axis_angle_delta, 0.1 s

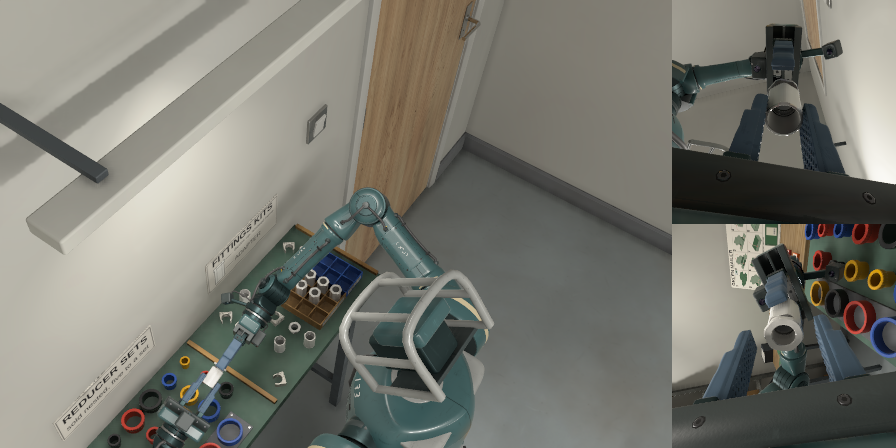R 442 102 217, 1 94 -33, 28 -32 -91, 52. L 444 149 199, -1 -94 33, 89 15 44, 29. Base. Camera -111 683 1764, 29 -55 -78, -83 -55 8

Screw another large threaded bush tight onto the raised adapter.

right position: 0.0 -0.1 -0.1; rotation: 0.00 -0.94 0.33 25.6
left position: -0.1 0.0 0.0; rotation: 0.02 0.94 -0.33 27.3; gripper: 2.4
base: 0.0 0.0 0.0
